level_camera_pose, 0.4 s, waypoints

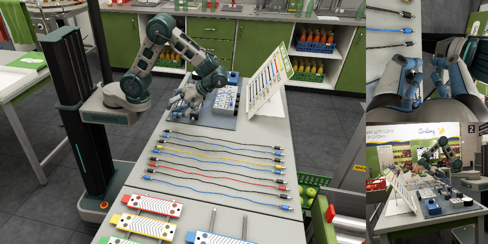R -46 629 978, -72 68 17, -30 -52 80, 35, tips 0 -27 157, 27 0 158, 0 27 158, -27 0 158. Base. Camera 1584, 0 59 81, 100 1 0
R489657494428568517470448580035t500500500i500500500m500500500r500500500 B500500500

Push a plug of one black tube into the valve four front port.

R482667485422559519476443579036t500500501r499500500
